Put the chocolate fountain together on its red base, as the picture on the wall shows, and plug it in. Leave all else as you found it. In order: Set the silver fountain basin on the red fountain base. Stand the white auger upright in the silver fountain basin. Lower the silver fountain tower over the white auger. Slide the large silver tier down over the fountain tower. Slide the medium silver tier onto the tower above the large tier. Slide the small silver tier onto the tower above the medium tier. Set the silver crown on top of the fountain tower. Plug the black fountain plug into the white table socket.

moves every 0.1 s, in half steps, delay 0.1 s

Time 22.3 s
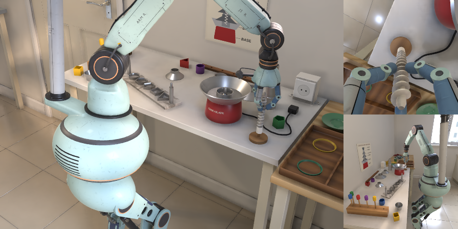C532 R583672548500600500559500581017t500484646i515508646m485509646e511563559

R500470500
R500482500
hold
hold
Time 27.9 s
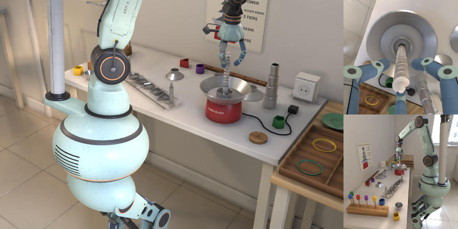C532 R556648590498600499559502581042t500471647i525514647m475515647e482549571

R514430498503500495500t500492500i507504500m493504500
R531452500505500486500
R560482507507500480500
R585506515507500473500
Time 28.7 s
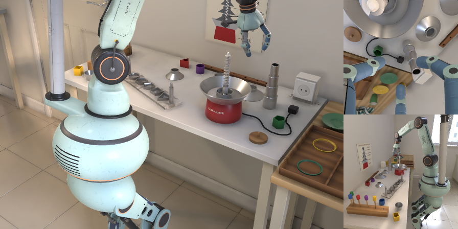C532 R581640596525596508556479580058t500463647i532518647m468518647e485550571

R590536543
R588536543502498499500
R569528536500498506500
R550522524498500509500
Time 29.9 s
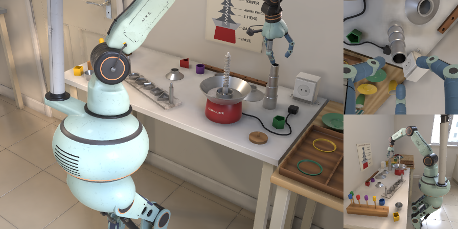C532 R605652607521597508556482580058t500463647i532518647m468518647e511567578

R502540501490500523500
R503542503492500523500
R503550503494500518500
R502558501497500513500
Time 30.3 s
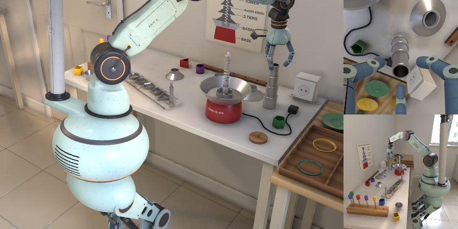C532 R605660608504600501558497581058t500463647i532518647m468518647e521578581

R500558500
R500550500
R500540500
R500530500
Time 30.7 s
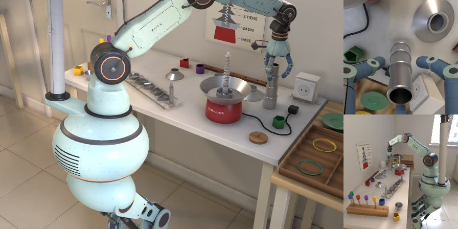C532 R605672608500600500558500581058t500463647i532518647m468518647e526585582

R500518500
hold
hold
Rt500507500i494497500m506497500
Rt500513500i489494500m511494500
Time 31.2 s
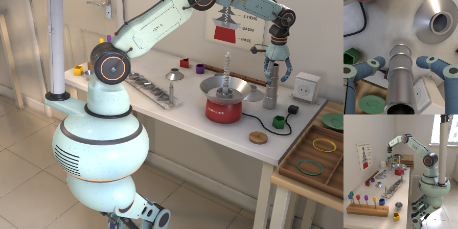C532 R605675608500600500558500581058t500463647i532518647m468518647e526586583

Ri489494500m511494500
Rt500505498i494496498m506496498
Rt500509496i489493495m511493495
Rt500514494i483490491m517490491
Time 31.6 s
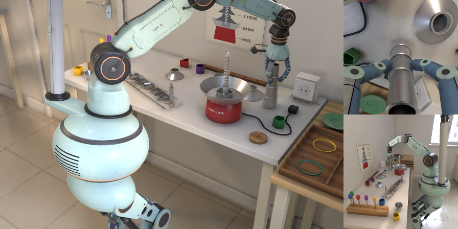C532 R605675608500600500558500581037t500474647i523513647m477513647e526586583

R500496500t500515494i482490491m518490491
R500484500
R500470500m517490492
R500464500
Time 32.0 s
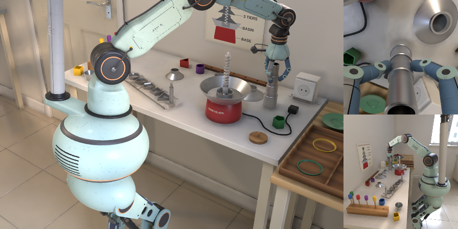C532 R605674608500600500558499581034t500475646i522513646m478513646e526586583

R500466500i483489492
R500478500498500501500
hold
hold
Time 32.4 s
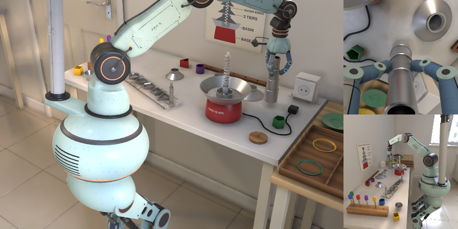C532 R605668608500600500558500581034t500475646i522513646m478512646e525584582

hold
R493478498
R484452496
R475426490
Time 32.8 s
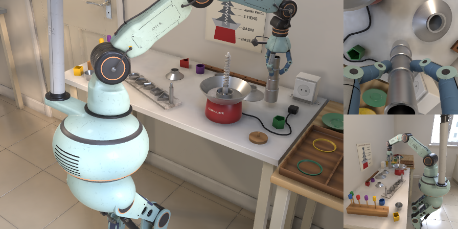C532 R605666608500600500558500581034t500475646i522513646m478512646e524583582

R466412488
R459406486
R455406485
R452406482
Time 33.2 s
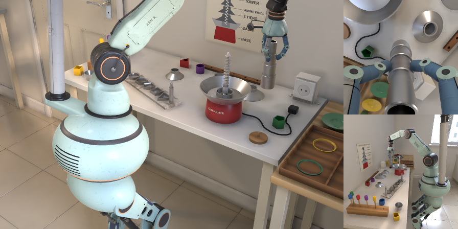C532 R598649605501600500558500581034t500475646i522513646m478512646e516572580

R447408481
R443410480
R441412480
R439416479
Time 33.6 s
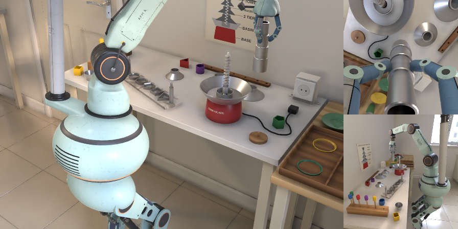C532 R587629601501600500558500581034t500475646i522513646m478512646e504561576

R434420478
R429424475
R425430474
R425446474
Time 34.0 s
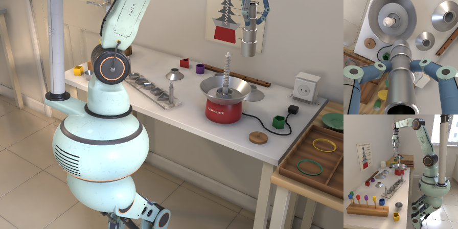C532 R572611596501600500558500581034t500475646i522513646m478512646e489552572

R427464476
R445492479
R465512486
R484514494
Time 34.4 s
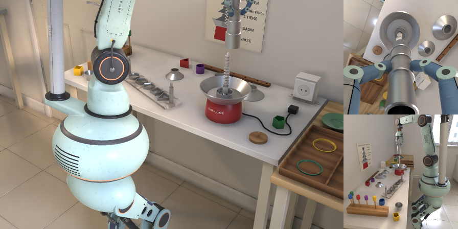C532 R557604591501600500558500581034t500475646i522513646m478512646e474546568

hold
hold
hold
R501512502501500502500
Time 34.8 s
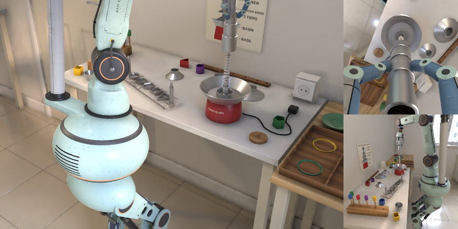C532 R555606590500600500558500581034t500475646i522513646m478512646e472546567

R501524502
R501530502
R500532500i484488491m516490492
R500538500
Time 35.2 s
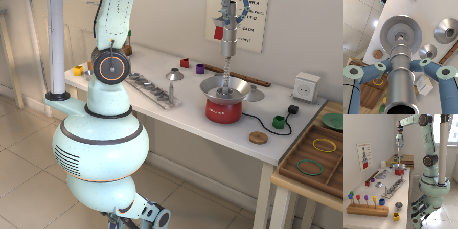C532 R555611590499600500558501581034t500475646i522513646m478512646e472546568

R500546500
R500562500
R500576500
R500584500
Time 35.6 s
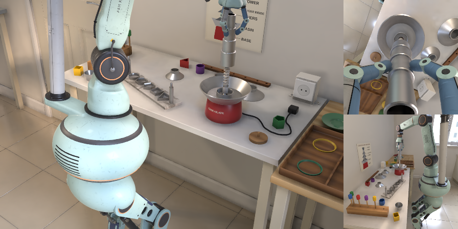C532 R555623590499600500558501581034t500475646i522512646m478512646e473546568

R498584501
R500580500
R500574500
R500558500
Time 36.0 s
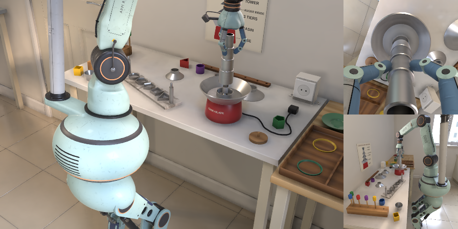C532 R555641590499600500558501581034t500475646i522512646m478512646e477547569

R500540500
R499530498
R499524498i483490492m516489492
R500524500
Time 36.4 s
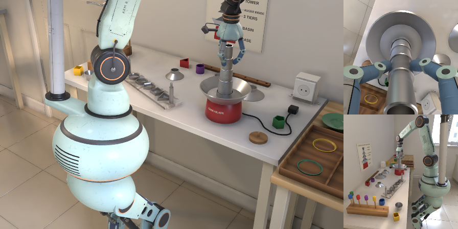C532 R555650590499600500558501581034t500475646i522512646m478512646e481549570

R498522501
R500512500
R500504500
hold
hold
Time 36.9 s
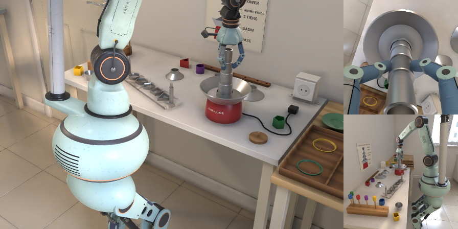C532 R555654590500600500558500581034t500475646i522513646m478512646e482549571

Rt500507498i492494497m508495497
R499502498t500500501i499500500m501500500
Rt500498500i502501500m498501500
R500502500t500496500i503502500m497502500
Rt500489499i509505500m491505500
Rt500489500i510505500m490506500
Rt500493500i507504500m493504500
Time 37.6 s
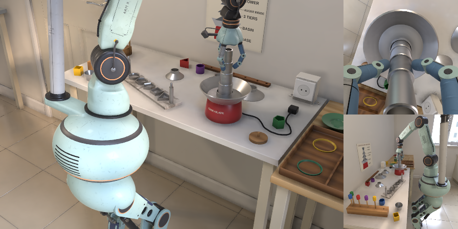C532 R555654590499600500558500581044t500470646i525515646m474514646e483549571

hold
R500496500
R500476500
R500450500
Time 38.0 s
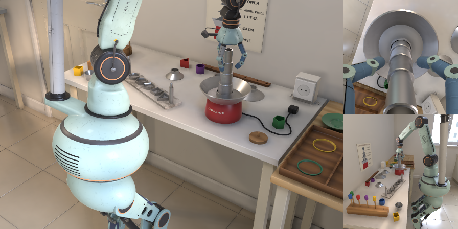C532 R555654590499600500558500581059t500463646i532519646m467518646e482549571

R500426500
R498412501t500493500i506503500m494504500
R490422509503500495500
R479446522505500488500
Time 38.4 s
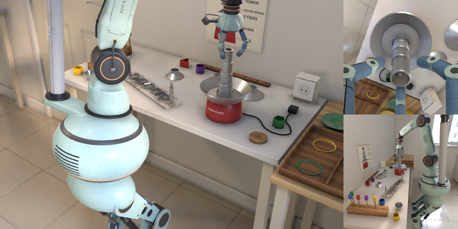C532 R555639590500600500558500581061t500462646i533519646m467519646e477547569

R467480548509500481500
R461510572514500476500
R469536587518500475500
R484554589520500474500m500500501
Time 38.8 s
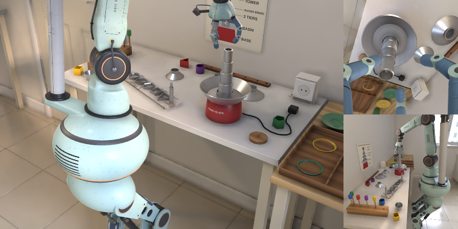C532 R549634600513599507558487581072t500456646i538522646m462522646e465545566

R498564587519500478500
R506568585518500483500
R512572586515498488500
R515572583513498495500
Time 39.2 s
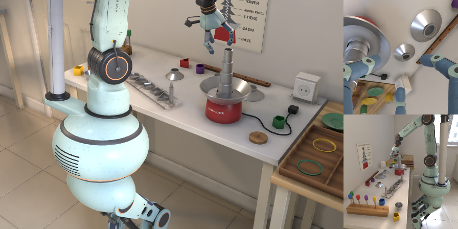C532 R548646619529594519554468578072t500456646i538522646m462522647e466545568

R519574582
R521574581504498501500
R523574581503498505500
R525572578500500508500
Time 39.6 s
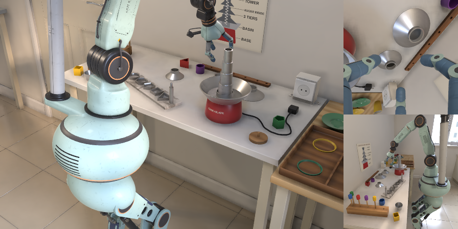C532 R552661637530592525553462576072t500456646i538522646m462522647e479551580

R525572578496500509500
R522568575494498510500
R520556561496498507500
R514540544497500505500
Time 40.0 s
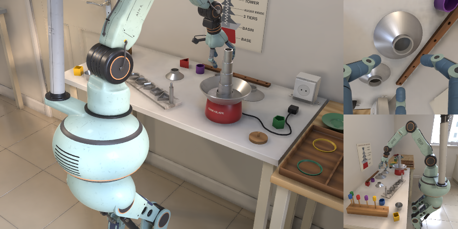C532 R557676654524595522555468577072t500456646i538522646m462522647e493562594

R508520523499500502500
hold
R500500500
hold
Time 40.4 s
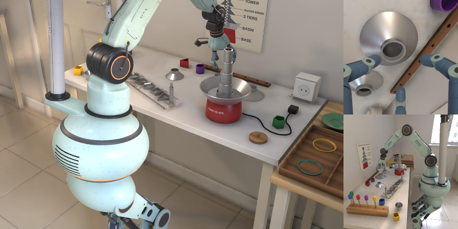C532 R559682660521596521555471578072t500456646i538522646m462522647e497568600

R500502500499500502500
R500512500494500508500
R500522500488500511500
R502532501484500517500
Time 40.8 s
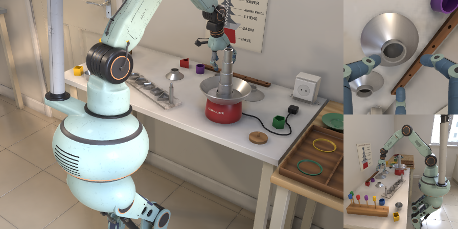C532 R559683660519596519556474579072t500456646i538522646m462522647e498569601

R502538501480500520500
R502544501478500520500
R502544501482500519500
R501542502488500511500
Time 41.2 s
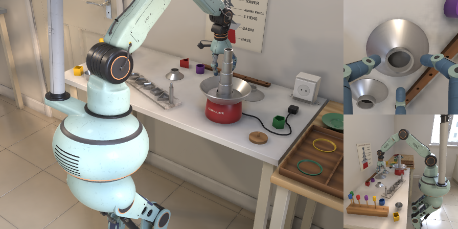C532 R559690660506600505558493581072t500456646i538522646m462522647e504579607

R500536500
R500520500500500500500
R500508500
R500500500
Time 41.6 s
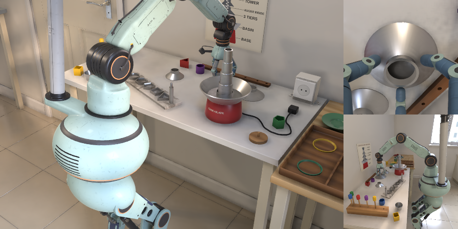C532 R559698660500600500558500581072t500456646i538522646m462522647e508586610

Rt500506501i495497501m505497500
Rt500501500i498499500m502499499
R500500500t500507499i491495499m509495498
Rt500505500i496498500m505497500
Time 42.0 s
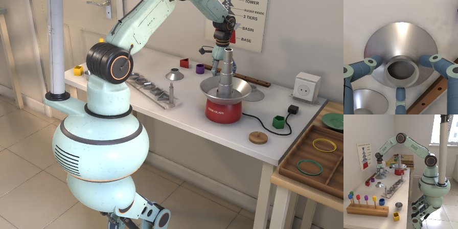C532 R559698660500600500558500581066t500459647i536520647m464521647e508586610

Ri496498500
Rt500504501i497498501m503498501
Rt500502500i498499500m502499500
Rt500508498i490495497m510494497
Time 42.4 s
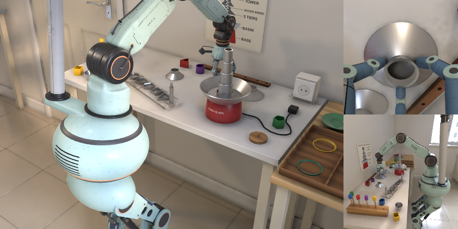C532 R559698660500600500558500581055t500465647i531518647m469518647e508586610

Rt500513495i483490493m517490493
Rt500516494i479488491m521488491
R500496500i481489493m520489492
R500484500
R500470500
R500466500
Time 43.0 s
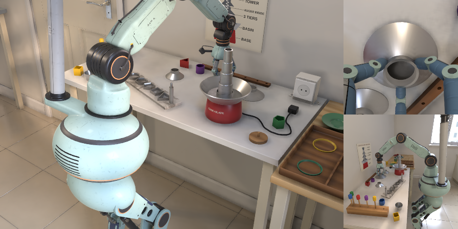C532 R559697660500600500558500581051t500467646i529517646m471517646e508585610

R500468500
R500478500
hold
hold
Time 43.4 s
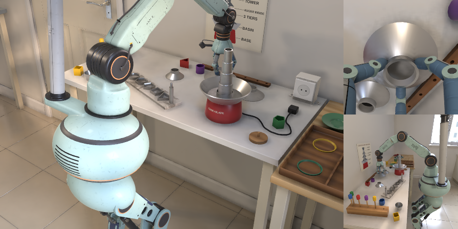C532 R559690660500600500558500581051t500467646i529517646m471517646e506582608

hold
R499476496
R499450488
R498424476
